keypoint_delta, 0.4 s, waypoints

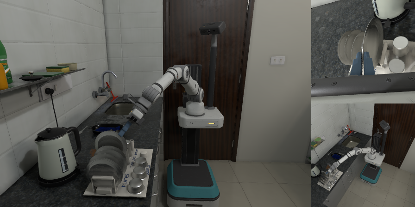R -159 373 787, -59 66 -46, -27 38 88, 4. Base. Camera 1419, 0 29 96, 100 2 0

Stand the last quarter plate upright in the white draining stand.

R500546500499502504501498496 B500500499
